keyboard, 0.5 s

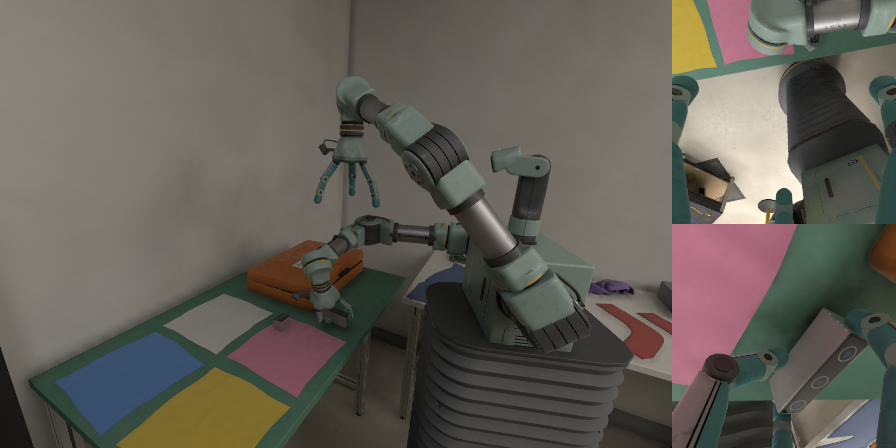R 3 587 881, 19 94 28, 53 -34 78, 72, tips 0 -4 144, 56 31 148, -56 30 149. L 38 157 778, 0 100 0, 16 0 99, 142, tips 0 82 147, 71 -41 147, -71 -41 147. Base. Camera 622, 1 28 96, 100 -4 0

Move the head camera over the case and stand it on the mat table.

R> f4 w1 x15
